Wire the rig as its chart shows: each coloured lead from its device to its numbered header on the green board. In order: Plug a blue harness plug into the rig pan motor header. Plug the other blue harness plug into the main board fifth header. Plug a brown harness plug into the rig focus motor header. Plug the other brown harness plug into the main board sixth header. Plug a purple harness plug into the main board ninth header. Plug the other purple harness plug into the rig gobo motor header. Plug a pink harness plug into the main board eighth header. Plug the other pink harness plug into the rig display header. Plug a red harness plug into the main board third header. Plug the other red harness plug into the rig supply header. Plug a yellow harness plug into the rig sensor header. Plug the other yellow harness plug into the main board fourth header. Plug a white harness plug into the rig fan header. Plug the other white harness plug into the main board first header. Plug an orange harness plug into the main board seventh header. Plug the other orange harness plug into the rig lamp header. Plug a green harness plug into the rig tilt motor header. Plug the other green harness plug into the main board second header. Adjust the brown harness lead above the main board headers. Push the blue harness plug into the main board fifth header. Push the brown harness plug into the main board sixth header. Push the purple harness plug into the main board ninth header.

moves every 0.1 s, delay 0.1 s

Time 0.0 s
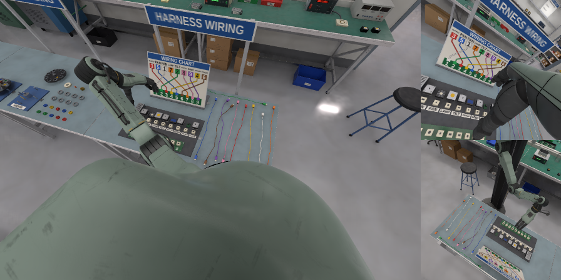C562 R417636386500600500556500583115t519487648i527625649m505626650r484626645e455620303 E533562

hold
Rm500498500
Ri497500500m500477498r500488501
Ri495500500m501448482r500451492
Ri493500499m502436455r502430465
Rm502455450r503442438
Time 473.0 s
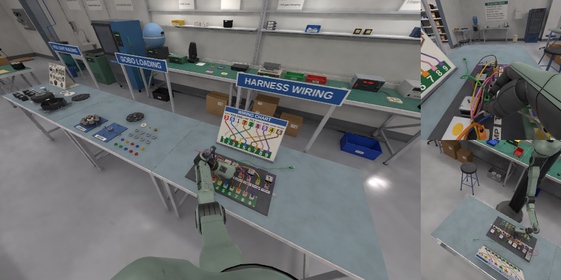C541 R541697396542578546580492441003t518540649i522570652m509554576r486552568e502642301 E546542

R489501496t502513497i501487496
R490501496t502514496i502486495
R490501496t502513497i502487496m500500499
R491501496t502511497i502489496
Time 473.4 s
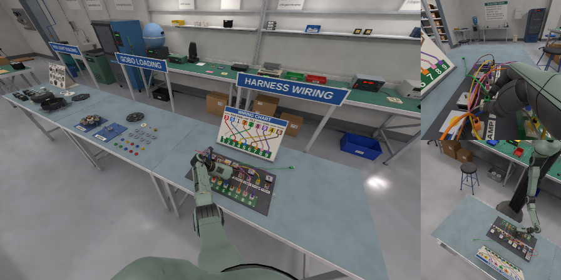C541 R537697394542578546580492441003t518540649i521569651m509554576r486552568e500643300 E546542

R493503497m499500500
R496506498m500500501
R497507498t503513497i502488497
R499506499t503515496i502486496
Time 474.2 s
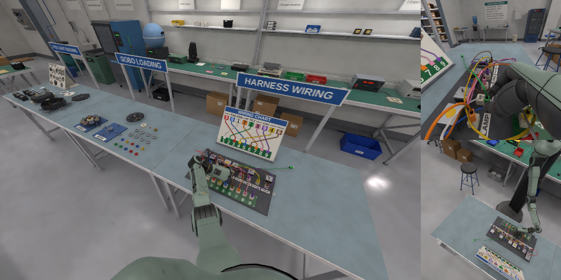C541 R533700393542578546581492441003t518540649i522569651m508554576r486552568e499643299 E546542

Ri503481493
hold
hold
hold
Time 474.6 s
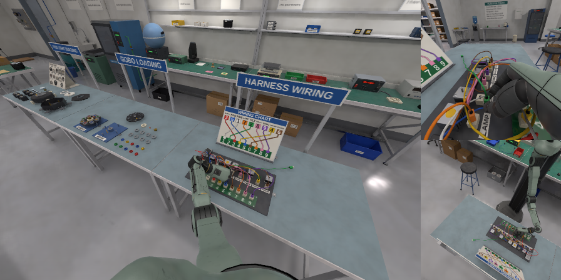C541 R533700393542579546581492441002t518540649i523569651m508554576r486552568e499643299 E546542

hold
hold
hold
hold
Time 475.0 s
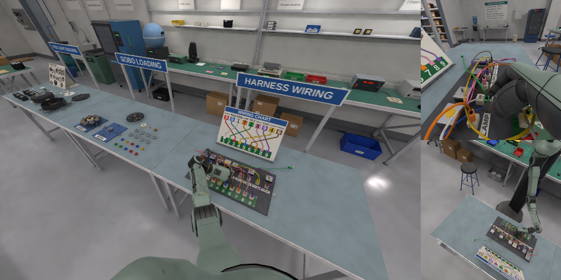C541 R533700393542579546581492441002t517540649i523569651m508554576r486552568e499643299 E546542

hold
hold
hold
R501497500
R502494500
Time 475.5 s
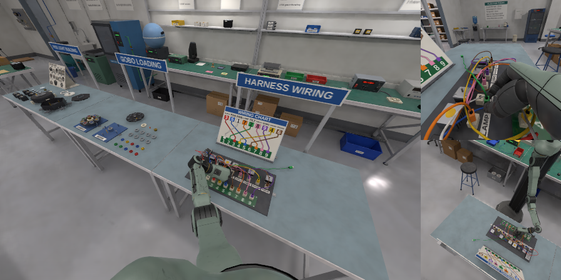C541 R533700393542579546581492441002t517540649i523569651m508554576r486552568e499643299 E546542

R503491500
R504489500t504515496i501486495
R507487501t503511498i500490497
R510487501t503511497
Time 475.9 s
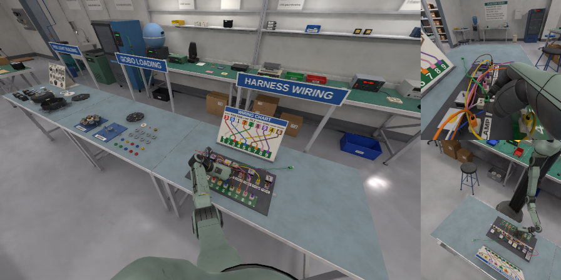C541 R535696393542578546580492441003t517540649i523569651m508554576r486552568e500644298 E546542

R511489501m500500501
R511491500
R511493500
R510495500
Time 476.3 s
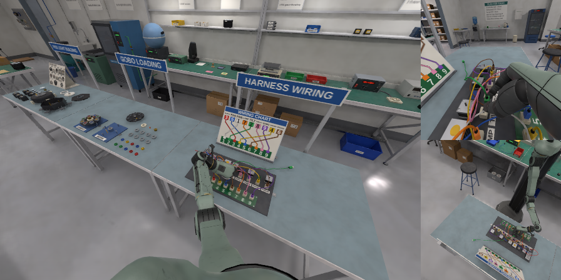C541 R540691393542578546580492441003t517540649i522570651m508554576r486552568e502645297 E546542

R507498500
hold
hold
hold
R502504494503501504500
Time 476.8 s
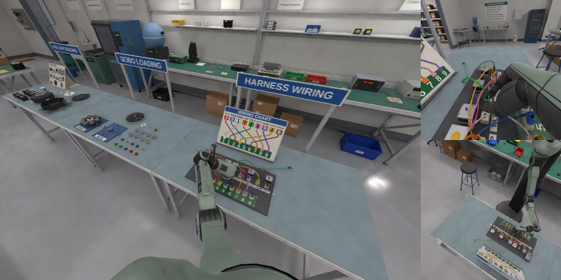C541 R542690393542578546580492441003t517540649i522570651m508554577r486552568e503645297 E546542

R504509490505501507500
R504512490504500505500t503512497i502488496
R502514493t503511497
R501514496r500499501
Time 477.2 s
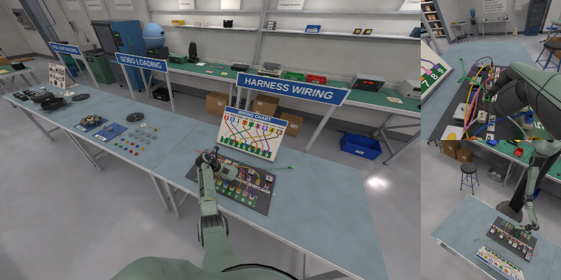C541 R543694391537578550580500440003t517540649i522569651m508554577r486552568e505649292 E546542

R500513498i501489497
R500510499t502513497i501489497
R500508499t503514496i502487496r500501500
R498505500t503516496i503485495m500500499
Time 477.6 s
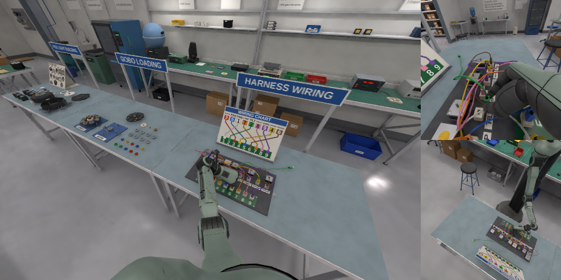C541 R543699389537578550580500440003t518540649i521569651m508554577r486551568e505649291 E546542

R496503501t503517495i503483494r500501499
R493502503t503519495i502482494
R490501504t503520494i502481493
R489501505t504520494
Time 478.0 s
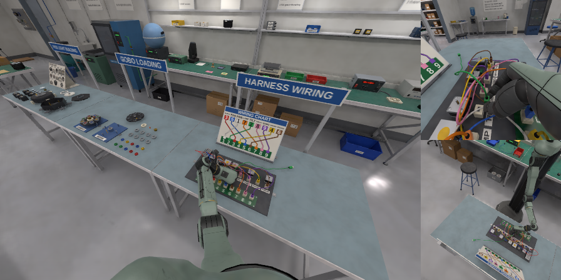C541 R542700390537579549580500440003t517540649i522569651m508554576r486552567e504648293 E546542

R488500506
R488500506
R489500506
R490499506t503515496i502485495
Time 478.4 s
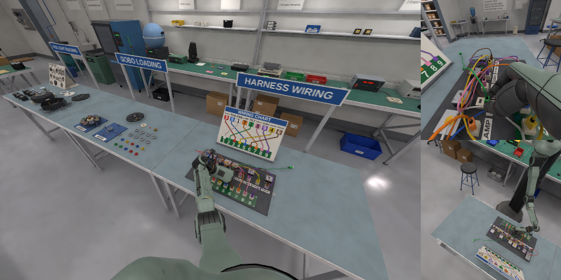C541 R537700393537578550580500440002t517540649i521569651m508554576r486552567e502646296 E546542

R491499505t503511497i502489497
R494500503
R496499502t503513497i502487496
Rt503515496i502485495
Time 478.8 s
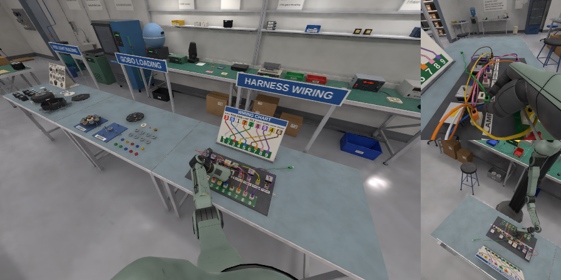C541 R533700395537578550580500441003t517540649i522569652m508554576r486552567e500644298 E546542

Rt503517495i502484494
Rt503518495i503482494
Rt503520494i503481493
Rt504521494
